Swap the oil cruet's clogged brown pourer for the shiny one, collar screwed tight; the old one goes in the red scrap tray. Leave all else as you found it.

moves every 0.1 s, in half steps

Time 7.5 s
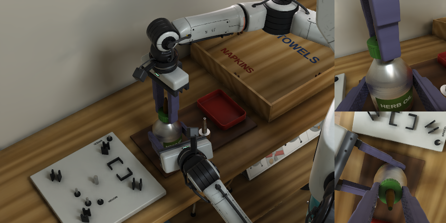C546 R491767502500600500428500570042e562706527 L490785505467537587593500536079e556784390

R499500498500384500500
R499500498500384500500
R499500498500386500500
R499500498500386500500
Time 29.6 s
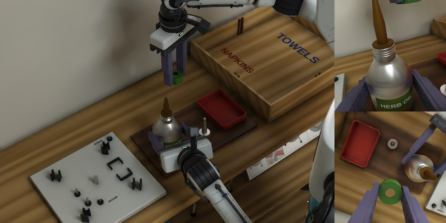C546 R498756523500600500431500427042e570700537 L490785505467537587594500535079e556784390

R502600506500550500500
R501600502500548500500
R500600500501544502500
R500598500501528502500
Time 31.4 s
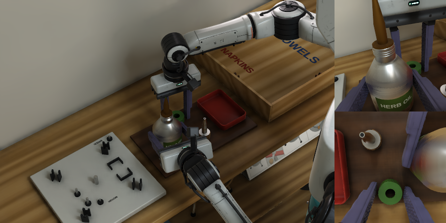C546 R498795524500600500408500461053e571719538 L490785505467537587594500535079e556784390

R500472500
R498444501501494502500
R494420502505464514500
R493408500508434523500
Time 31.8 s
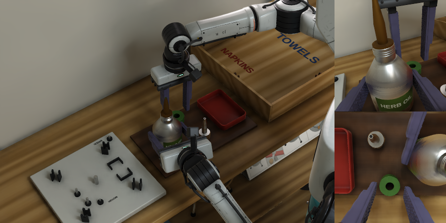C546 R497784524495600502413497451053e573714541 L490785505467537587594500535079e556784390

R493404497512420528500
R494406487513416530500
R498410475512414528500
R500414461512414528500
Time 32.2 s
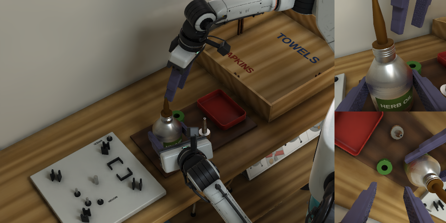C546 R496764521472596501460489409053e584707549 L490785505467537587594500535079e556784390

R505420446512416528500
R508428437512418528500
R504450437511424527500
R494478444510434522500
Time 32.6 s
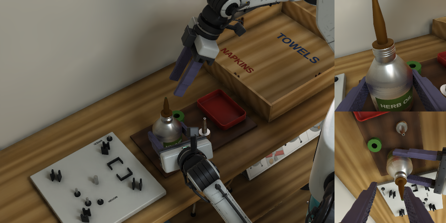C546 R498748509455588487522496403053e592705553 L490785505467537587594500535079e556784390

R478526457506462513500
R465562470501488504500
R466566482
R476548490
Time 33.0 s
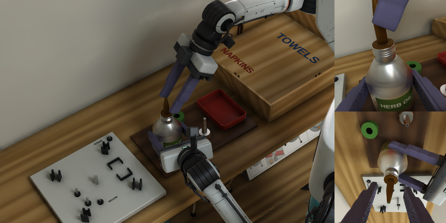C546 R492758502454586481539500408053e588711551 L490785505467537587594500535079e556784390

R488526496
hold
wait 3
R500500500500500500460
R500500500500500500460
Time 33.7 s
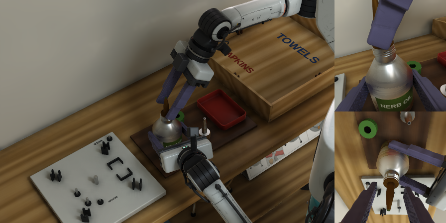C546 R490761501453586481538500408053e587712551 L490785505467537587594500535079e556784390

R500500500500500500460
hold
R500500500500500500462
hold
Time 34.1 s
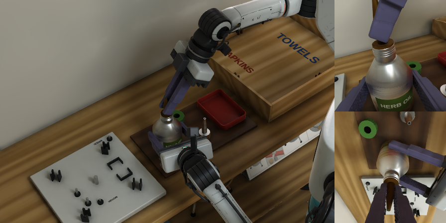C546 R490761501453586481538500408014e587712551 L490785505467537587594500535079e556784390

hold
hold
R500496500
R501474502
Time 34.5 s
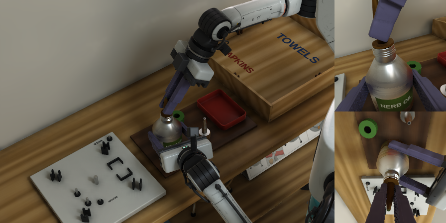C546 R490760501453586481538500408013e587712551 L490785505467537587594500535079e556784390

R506452506500502500500
R535464527500520500500
R566490547500542500500
R582510561500550500500
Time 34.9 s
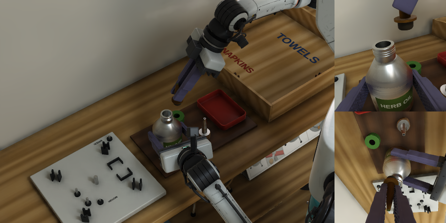C546 R500754508449586491518500402013e594709554 L490785505467537587594500535079e556784390

R584518564499552498500
R586524563499552498500
R586526563501552497500
R582536561501556497500
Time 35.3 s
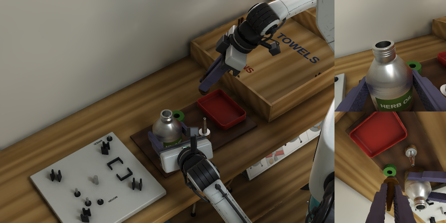C546 R518759522450586511479500402013e610710560 L490785505467537587594500535079e556784390

R577548557502556499500
R561568543500538500500
R541580528499516498500
R519572514
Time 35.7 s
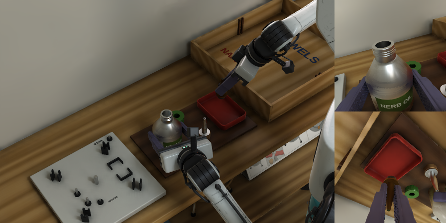C546 R529774531454586522457500410013e620715561 L490785505467537587594500535079e556784390

R507552503e507510500
R502526499e499506498
R500508500e499504498
R500502500500502500500
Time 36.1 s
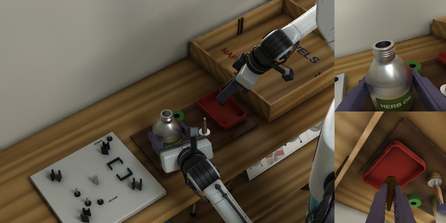C546 R530780531454586522457500410013e621717561 L490785505467537587594500535079e556784390

hold
hold
R500518500
R500538500
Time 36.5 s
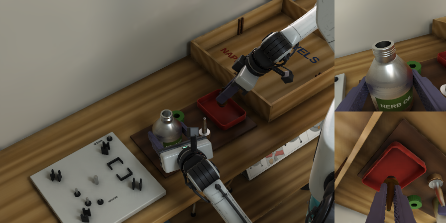C546 R530782531455586522456500410013e620717561 L490785505467537587594500535079e556784390

R500542500
R498534501
R500520500
hold
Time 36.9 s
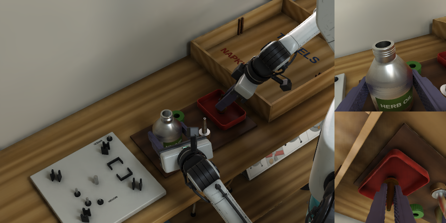C546 R530788531454586522456500410013e620720560 L490785505467537587594500535079e556784390

hold
hold
R500500500500500500526
hold
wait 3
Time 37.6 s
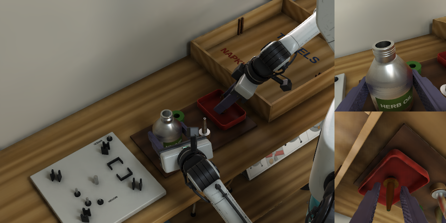C546 R530788531454586522456500410039e620720560 L490785505467537587594500535079e556784390

hold
R500486500
R500460500
R499436498
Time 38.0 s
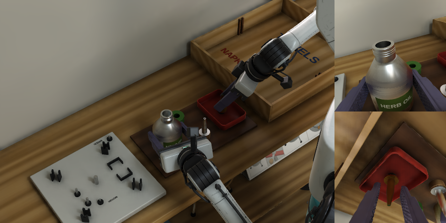C546 R530784531454586522456500410039e620719561 L490785505467537587594500535079e556784390

R497424492
R490438478500482500500
R481468457500452500500
R475496442500432500500
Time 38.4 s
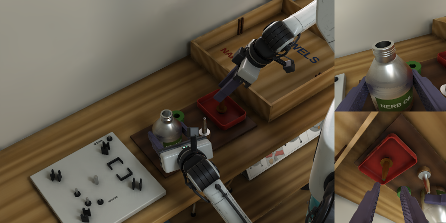C546 R528772526451586514472500404039e620714561 L490785505467537587594500535079e556784390

R474510433500426500500e504498502
R477514434498430501500e496498501
R480510441499440503500e487502499
R488508460501458502500e487504499
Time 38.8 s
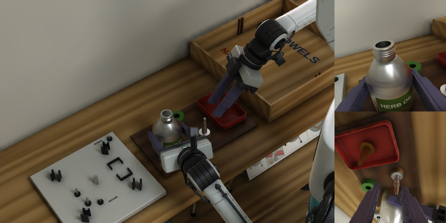C546 R523774512450586489522500403039e619714561 L490785505467537587594500535079e556784390

R495504482e493500500
hold
hold
hold
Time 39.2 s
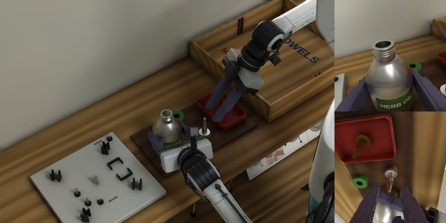C546 R522775510451586485530501405039e618714561 L490785505467537587594500535079e556784390

R493516500
R485534496
R478548493499498498500
R477554494
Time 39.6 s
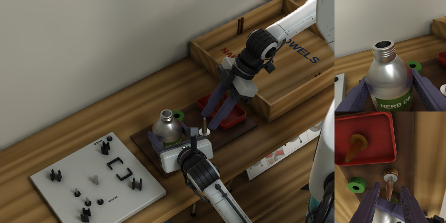C546 R518783509452586484531500405039e615717560 L490785505467537587594500535079e556784390

R478544496
R485530496
R493514497
hold
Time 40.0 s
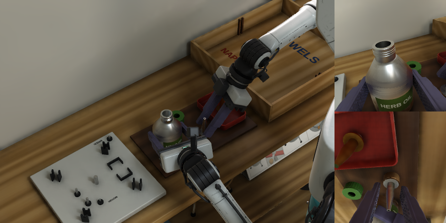C546 R516788508452586484531500405039e611721559 L490785505467537587594500535079e556784390

hold
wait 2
R498500501500500500460
hold
R500500500
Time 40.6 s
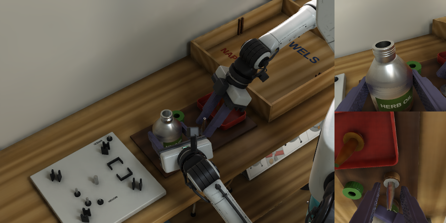C546 R516788508452586484531500405039e611721559 L490785505467537587594500535079e556784390

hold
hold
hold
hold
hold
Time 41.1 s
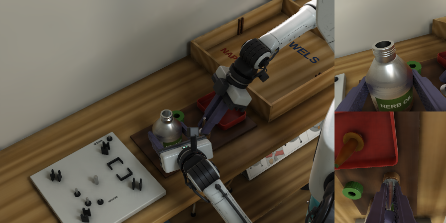C546 R516788508452586484531500405013e611721559 L490785505467537587594500535079e556784390

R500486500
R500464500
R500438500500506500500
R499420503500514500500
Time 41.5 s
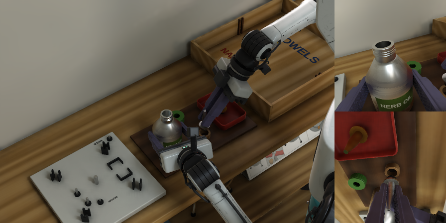C546 R516778508451586486528500404015e611718560 L490785505467537587594500535079e556784390

R498406504500520500500
R498404504500522500500
R487408499500522500500
R467416494500526500500e448454487
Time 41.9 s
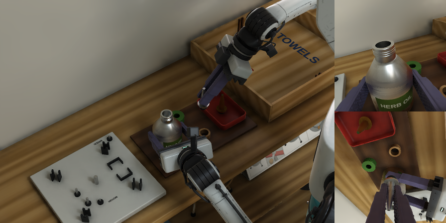C546 R514758508449586494511500401013e608710559 L490785505467537587594500535079e556784390

R443436488499526498500
R424462481500524500500
R413486479500524500500
R413504479501524502500
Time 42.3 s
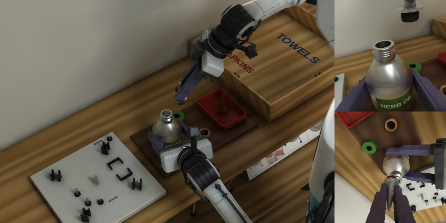C546 R497751504450586503492499400013e589703552 L490785505467537587593500535079e556784390

R433518483501516502500
R464532490
R489528498
R498516501
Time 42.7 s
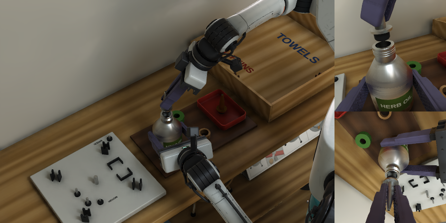C546 R490756502449586506487500401013e581705547 L490785505467537587594500535079e556784390

hold
R502500499500500500500
hold
R500500500
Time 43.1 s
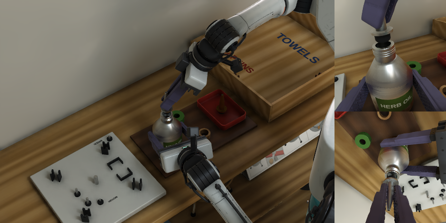C546 R490756502449586506487500401013e581705547 L490785505467537587594500535079e556784390

R498502501
R497508499499500503500
R499510498501500504500
R500510500501500504500
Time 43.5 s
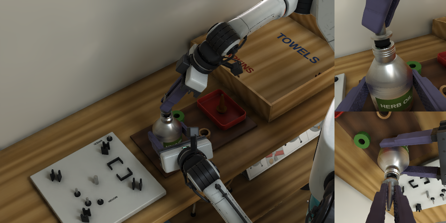C546 R490758502447585507487500401013e581706547 L490785505467537587594500535079e556784390

R500510500
R500512500
R500514500
R500512500
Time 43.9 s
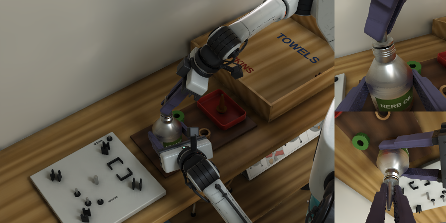C546 R490760502447585506487499401013e582708547 L490785505467537587594500535079e556784390

R500508500501500502500
hold
hold
R498504501500500500540
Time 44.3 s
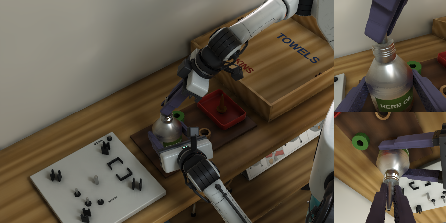C546 R490761502446584507487500401013e582708548 L490785505467537587594500535079e556784390

R498504501500500500540
R498504501500500500540
R500502500500500500538
hold
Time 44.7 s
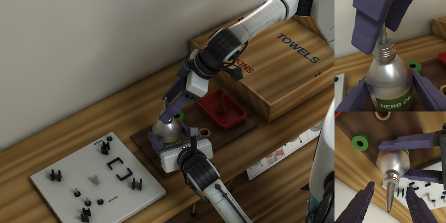C546 R490761502447584507487500401062e582708548 L490785505467537587594500535079e556784390

hold
R503492501
R509470499
R518446498
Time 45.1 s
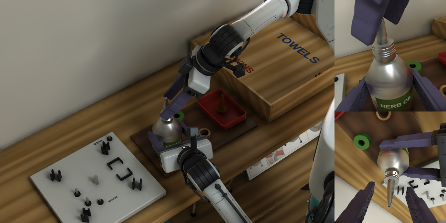C546 R491757502446584507487500401062e582707548 L490785505467537587594500535079e556784390

R528428498
R531424503498506497500
R523454520491526487500
R515492536483546478500
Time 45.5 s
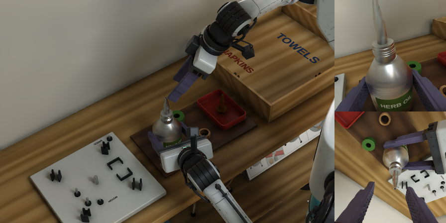C546 R497745505453588509474496403062e584700548 L490785505467537587593500535079e556784390

R507518546479558473500
R503532551477564470500
R503538551476566468500
R504540548477566470500
